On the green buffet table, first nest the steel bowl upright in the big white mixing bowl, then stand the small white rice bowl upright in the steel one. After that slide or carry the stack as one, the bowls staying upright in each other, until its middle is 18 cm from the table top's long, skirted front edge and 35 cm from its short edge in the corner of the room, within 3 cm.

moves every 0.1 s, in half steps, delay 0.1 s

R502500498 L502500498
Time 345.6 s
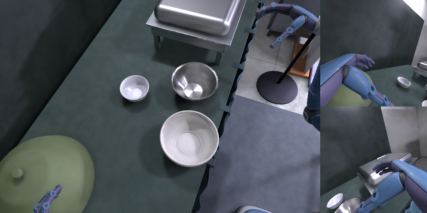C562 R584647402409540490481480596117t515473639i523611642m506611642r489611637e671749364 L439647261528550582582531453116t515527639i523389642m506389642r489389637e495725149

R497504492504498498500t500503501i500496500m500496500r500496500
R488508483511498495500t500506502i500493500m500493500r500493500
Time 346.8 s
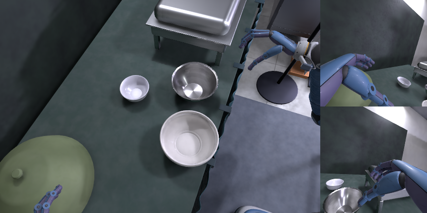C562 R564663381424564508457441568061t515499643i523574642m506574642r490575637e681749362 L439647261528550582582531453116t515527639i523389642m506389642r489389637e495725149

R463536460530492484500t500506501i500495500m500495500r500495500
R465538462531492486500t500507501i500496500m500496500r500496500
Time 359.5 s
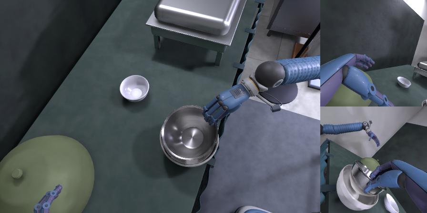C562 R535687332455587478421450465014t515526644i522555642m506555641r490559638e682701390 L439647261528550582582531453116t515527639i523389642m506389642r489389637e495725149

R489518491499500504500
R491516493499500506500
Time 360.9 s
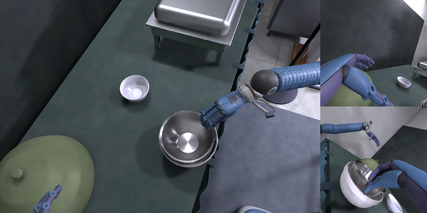C562 R533693331450583475424444466027t515520644i522562642m506562641r490565638e685705387 L439647261528550582582531453116t515527639i523389642m506389642r489389637e495725149

Rt499496500
R500500498
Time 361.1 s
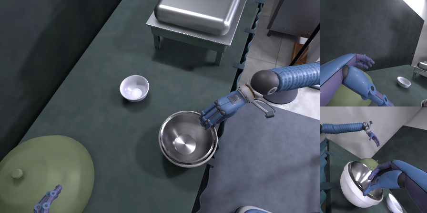C562 R533693331450583475424444466029t515520645i523563642m506564642r490565638e685705387 L439647261528550582582531453116t515527639i523389642m506389642r489389637e495725149

R500498498t500496500
R502498498
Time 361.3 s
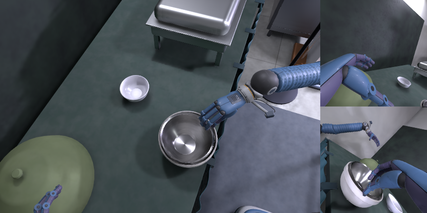C562 R533692331450583475424444466030t515519645i523563642m506564642r490565638e685705387 L439647261528550582582531453116t515527639i523389642m506389642r489389637e495725149

R502496498
R502496498t500498499
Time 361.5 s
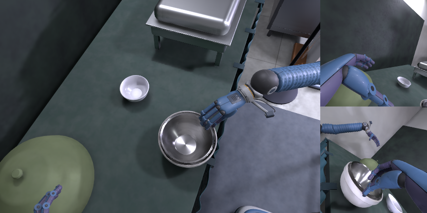C562 R533692331450583475424444466032t515517645i523563642m506564642r490565638e685705387 L439647261528550582582531453116t515527639i523389642m506389642r489389637e495725149

R502496498t500499499
Rt500503500
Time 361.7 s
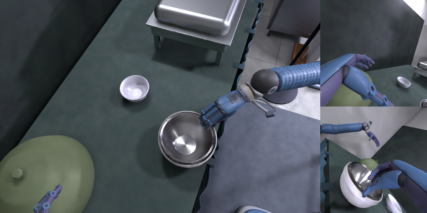C562 R533692331450583475424444466032t515517644i523563642m506564642r490565638e685705388 L439647261528550582582531453116t515527639i523389642m506389642r489389637e495725149

hold
hold
R506478499
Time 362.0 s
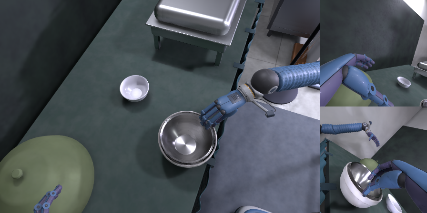C562 R533692331450583475424444466030t515519644i523563642m506564642r490565638e685705388 L439647261528550582582531453116t515527639i523389642m506389642r489389637e495725149

R507458505t500498500i500502501m500502500r500502500
R487458526500504500500t500496500i500504501m500504500r500504500
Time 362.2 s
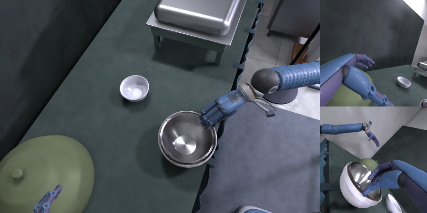C562 R534688331450583475424444466030t515519645i523564642m506564642r490565638e685703388 L439647261528550582582531453116t515527639i523389642m506389642r489389637e495725149

R460470549500510500500i500504500m500504500
R439490564502514500500
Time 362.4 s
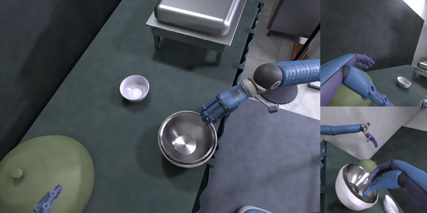C562 R531684335450583476423444468035t515516645i523566643m506566642r490568638e680703389 L439647261528550582582531453116t515527639i523389642m506389642r489389637e495725149

R430504569502516500500
R424510570502518498500
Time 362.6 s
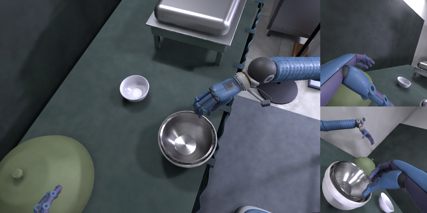C562 R524684343449583479421445472038t515515645i523568642m506568642r490569638e674706389 L439647261528550582582531453116t515527639i523389642m506389642r489389637e495725149

R424512570502518498500
R424512570502516500500
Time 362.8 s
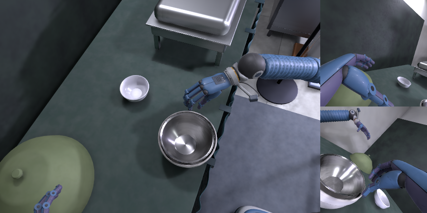C562 R515685351449584483419446477038t515515645i523568642m506568642r490569638e666709389 L439647261528550582582531453116t515527639i523389642m506389642r489389637e495725149

R424512572502516500500
R424512570502518500500
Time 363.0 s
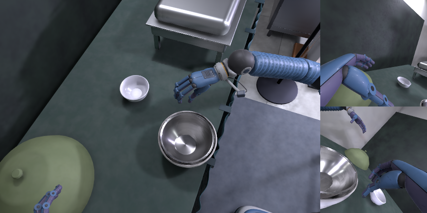C562 R505687361448584487417446483038t515515645i523568642m506568642r490569638e659711388 L439647261528550582582531453116t515527639i523389642m506389642r489389637e495725149

R424514570504518500500
R424514570504516500500
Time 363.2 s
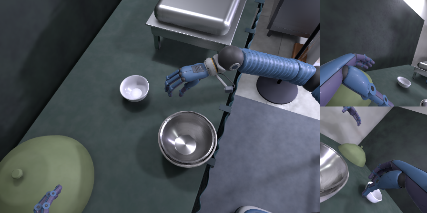C562 R499688367448585489416447487038t515515645i523568642m506568642r490569638e651713387 L439647261528550582582531453116t515527639i523389642m506389642r489389637e495725149

R424514570502516500500
R427516565502518500500
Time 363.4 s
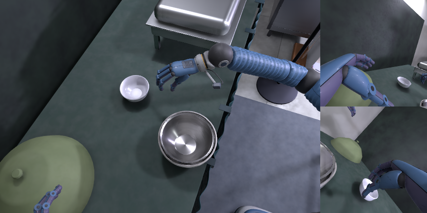C562 R488689377448585494415448492038t515515645i523568642m506568642r490569638e644714386 L439647261528550582582531453116t515527639i523389642m506389642r489389637e495725149

R435520558504516500500
R454526538504512500500
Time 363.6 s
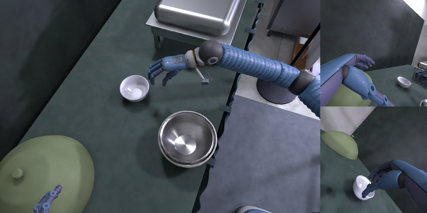C562 R483691383448585496415448496038t515515645i523568642m506568642r490569638e637714385 L439647261528550582582531453116t515527639i523389642m506389642r489389637e495725149

R474528515502508500500
R490520503
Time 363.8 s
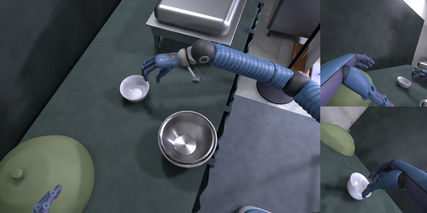C562 R478695387449586499414449499038t515515645i523568642m506568642r490569638e635716384 L439647261528550582582531453116t515527639i523389642m506389642r489389637e495725149

R498510500
hold
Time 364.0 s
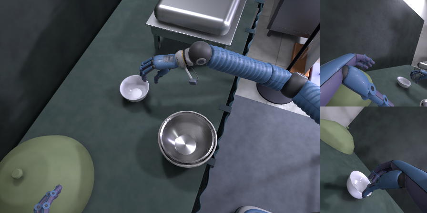C562 R477696387448586500414448499038t515515645i523568642m506568642r490569638e634716384 L439647261528550582582531453116t515527639i523389642m506389642r489389637e495725149

hold
hold
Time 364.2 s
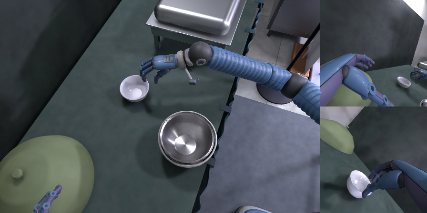C562 R477696387448586500414448499038t515515645i523568642m506568642r490569638e634716384 L439647261528550582582531453116t515527639i523389642m506389642r489389637e495725149

R496522497
R490544497t500501500i500499500m500498500r500497500
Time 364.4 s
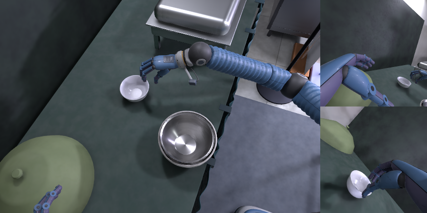C562 R477697387448586500414448499038t515515645i523568642m506568642r490569638e634717383 L439647261528550582582531453116t515527639i523389642m506389642r489389637e495725149

R488556497t500504500i500496500m500496500r500496500
R488552499t500506500i499497499m500498499r500494500
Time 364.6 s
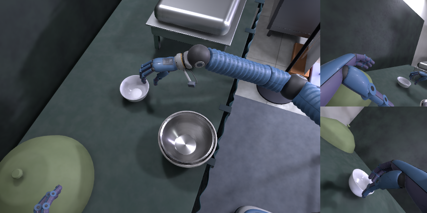C562 R476702387448586500414448499037t515515645i523567642m506567642r490567638e634719382 L439647261528550582582531453116t515527639i523389642m506389642r489389637e495725149

R488548497t500501500i500499500m500499500r500498500
R490538497t500502500i500498501m500496500r500497500
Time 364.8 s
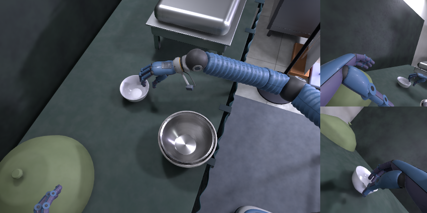C562 R474709387448586500414448499031t515519645i523565641m506565642r490563638e634721381 L439647261528550582582531453116t515527639i523389642m506389642r489389637e495725149

R496524497t500504500i500497501r500494500
R500508498i500495500m500495500
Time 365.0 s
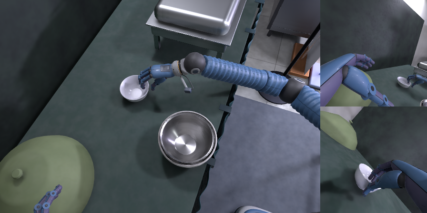C562 R473712387448586500414448499028t515520645i523563643m506562642r490561638e634723380 L439647261528550582582531453116t515527639i523389642m506389642r489389637e495725149

Rt500505500i500494500m500495500
Rt500504500i500495500m500495500r500499499
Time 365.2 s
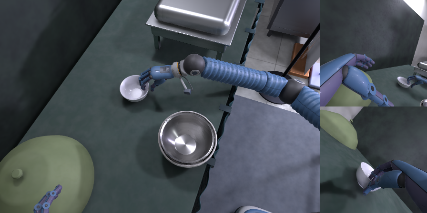C562 R473712387448586500414448499023t515523645i523561642m506560642r490559638e634723380 L439647261528550582582531453116t515527639i523389642m506389642r489389637e495725149

Rt500504500i500495500m500495500
Rt500504500i500494500m500495500
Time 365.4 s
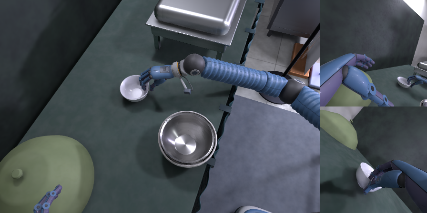C562 R473712387448586500414448499016t515526645i523557642m506556642r490558637e634723380 L439647261528550582582531453116t515527639i523389642m506389642r489389637e495725149

Rt500504500i500495500m500495500
Rt500504500i500495500m500495500
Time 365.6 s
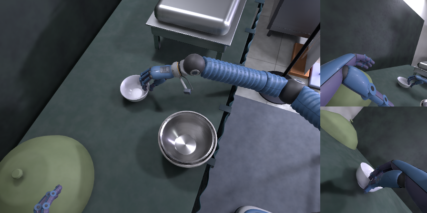C562 R473712387448586500414448499011t515528645i523554642m506553642r490558637e634723380 L439647261528550582582531453116t515527639i523389642m506389642r489389637e495725149

Ri500494500m500495500
Rt500499500i500499500m500500499
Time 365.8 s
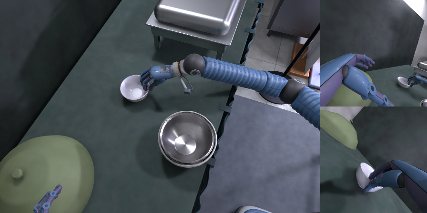C562 R473712387448586500414448499007t515529645i523551643m506551643r490558637e634723380 L439647261528550582582531453116t515527639i523389642m506389642r489389637e495725149

Rt500510500i499494497m500497498r500499500
Rt501523497i497489493m499494496r500498499
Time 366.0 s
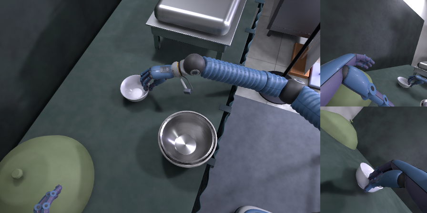C562 R473712387448586500414448499007t515529645i523551643m506551642r490558637e634723380 L439647261528550582582531453116t515527639i523389642m506389642r489389637e495725149

Rt502532495i497485492m499491496r500497499
Rr500497499
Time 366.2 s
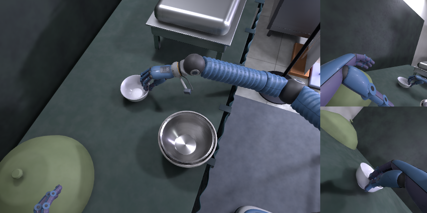C562 R473712387448586500414448499003t514533644i523550642m506551642r490557637e634723380 L439647261528550582582531453116t515527639i523389642m506389642r489389637e495725149

Rt503530495i497483492m500489495
Ri496483492r500497499
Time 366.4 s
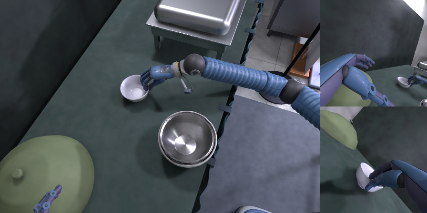C562 R473712387448586500414448499002t514534645i524550642m506550642r490557637e634723380 L439647261528550582582531453116t515527639i523389642m506389642r489389637e495725149

hold
hold
R507482489
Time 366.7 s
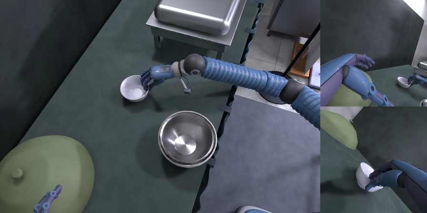C562 R473712387448586500414448499002t514534645i523550642m506550642r490557637e634723380 L439647261528550582582531453116t515527639i523389642m506389642r489389637e495725149

R516462480500498500500
R523438471
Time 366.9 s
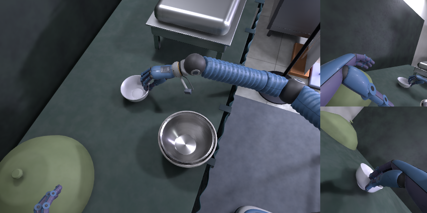C562 R475708385448586500414448499002t514533644i523550642m506550642r490556637e635722381 L439647261528550582582531453116t515527639i523389642m506389642r489389637e495725149

R530422464500496498500
R533414458500496498500
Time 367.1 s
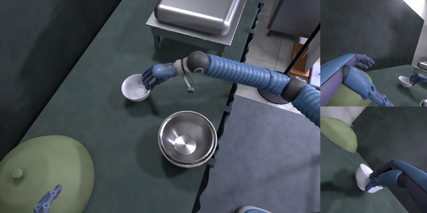C562 R478700381449586499414449498002t514533644i523550642m506550642r490556637e635719382 L439647261528550582582531453116t515527639i523389642m506389642r489389637e495725149

R537414455500496500500
R544424446500496500500
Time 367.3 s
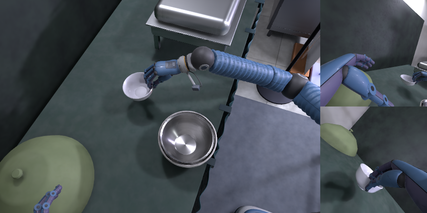C562 R481691377449586498414449497002t514533644i523550642m506550642r490556637e636716384 L439647261528550582582531453116t515527639i523389642m506389642r489389637e495725149

R551432439500494498500
R556448431498494498500t504530495r500497499
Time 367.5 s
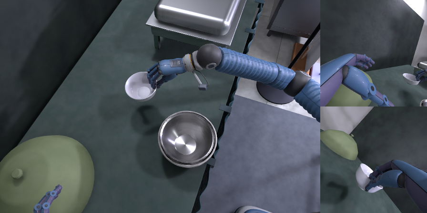C562 R488682369450587497414450495002t514533644i523550642m506550642r490556637e638713386 L439647261528550582582531453116t515527639i523389642m506389642r489389637e495725149

R559460424498494498500
R563476422500494498500
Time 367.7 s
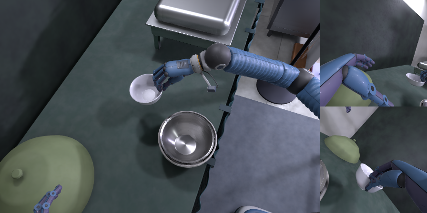C562 R493679362451587496413451494002t515533644i523550642m506550642r490556637e640711387 L439647261528550582582531453116t515527639i523389642m506389642r489389637e495725149

R565484422500494498500
R565492420498494498500
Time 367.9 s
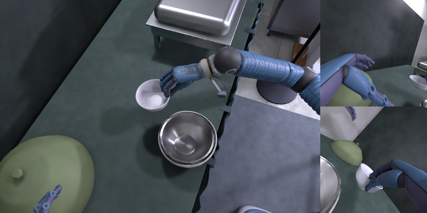C562 R500678354451587495413451492002t515533644i523550642m506550642r490556637e644711388 L439647261528550582582531453116t515527639i523389642m506389642r489389637e495725149

R565494420498492498500
R564500418500492498500
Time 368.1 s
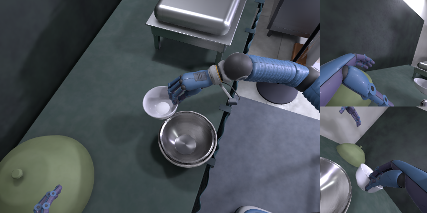C562 R507677345452588493413452490002t515533644i523550642m506550642r490556637e648710388 L439647261528550582582531453116t515527639i523389642m506389642r489389637e495725149

R565498420500494498500
R561498424500494498500
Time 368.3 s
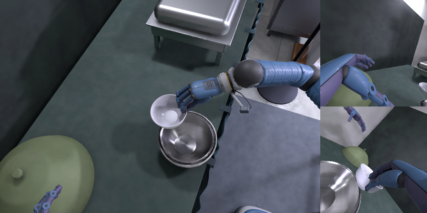C562 R516677335453588493413453488002t515533644i523550642m506550642r490556637e651710389 L439647261528550582582531453116t515527639i523389642m506389642r489389637e495725149

R556500431
R542500447498496500500
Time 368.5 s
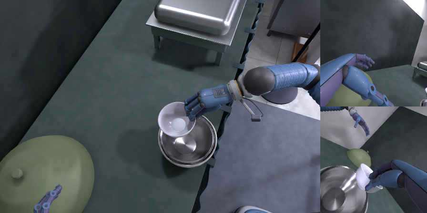C562 R520677329454588492413453487002t515533644i523550642m506550642r490556637e654709389 L439647261528550582582531453116t515527639i523389642m506389642r489389637e495725149

R528500464498496500500
R516500480
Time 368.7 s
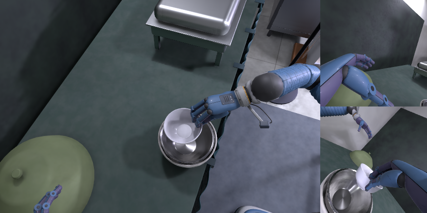C562 R523677325454588491413453486002t515533644i523550642m506550642r490556637e655709389 L439647261528550582582531453116t515527639i523389642m506389642r489389637e495725149

R509498489
hold
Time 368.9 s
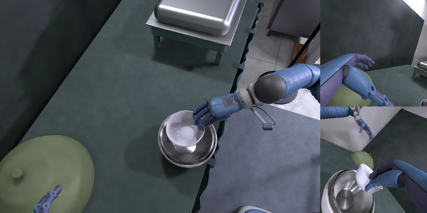C562 R524677324454588491413453486002t515533644i523550642m506550642r490556637e655709389 L439647261528550582582531453116t515527639i523389642m506389642r489389637e495725149

hold
hold
R500516498500498500500
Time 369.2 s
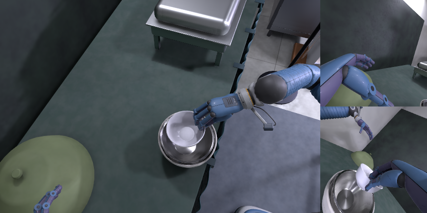C562 R524677324454588491413453486002t515533644i523550642m506550642r490556637e655709389 L439647261528550582582531453116t515527639i523389642m506389642r489389637e495725149

R500536498502496500500
R500552498502496500500
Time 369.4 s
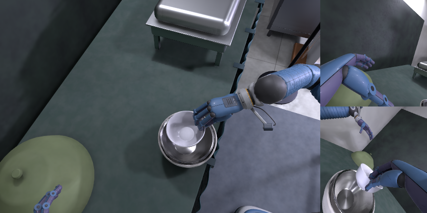C562 R524681324454588490413453484002t515533644i523550642m506550642r490556637e657710389 L439647261528550582582531453116t515527639i523389642m506389642r489389637e495725149

R500560496502496500500
R498562496
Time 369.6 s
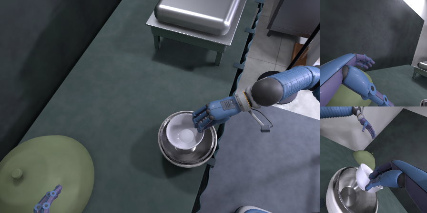C562 R524687324455589490413454482002t515533644i523550642m506550642r490556637e660712388 L439647261528550582582531453116t515527639i523389642m506389642r489389637e495725149

R500558498502496500500
R500550498t505530495r500497499
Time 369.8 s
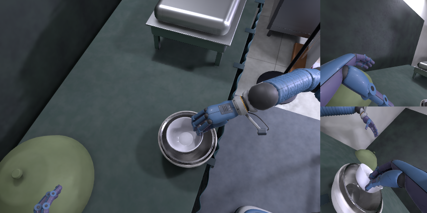C562 R523692324455589490413454482002t515533644i523550642m506550642r490556637e663714387 L439647261528550582582531453116t515527639i523389642m506389642r489389637e495725149

R500540498
R502534498
